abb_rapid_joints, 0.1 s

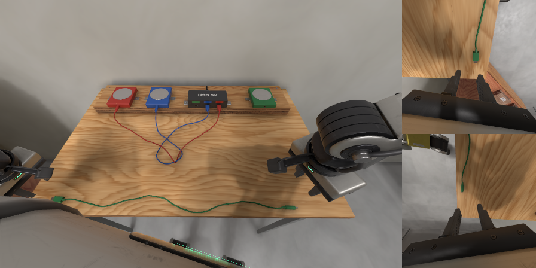R joints 116 37 -128 136 -95 76 -27, 306 -188 152, 10 -25 -96, 85 53 -5, 37. L joints 86 129 -115 135 -125 71 -75, 141 496 86, 0 27 -96, -100 0 0, 37. Torso joints 461. Base. Head 15 52. Camera 113 19 507, 59 16 -79, 26 -97 0
T_ROB_R: MoveAbsJ [116.4,36.5,-127.7,136.5,-95.3,75.5,-27.4], vmax, fine, tool0;
T_ROB_R: g_MoveTo 37.1;
T_ROB_L: MoveAbsJ [85.5,129.3,-115.2,135.3,-125.4,71.1,-75.2], vmax, fine, tool0;
T_ROB_L: g_MoveTo 37.1;
Set_torso [461.4];
Set_base [0.0,0.0,0.0];
Set_head [14.8,52.0];

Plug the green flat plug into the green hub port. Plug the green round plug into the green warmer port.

T_ROB_R: MoveAbsJ [104.4,35.8,-128.5,135.4,-106.6,78.6,-12.9], vmax, fine, tool0;
T_ROB_L: MoveAbsJ [87.1,128.0,-120.0,135.9,-128.6,72.4,-65.3], vmax, fine, tool0;
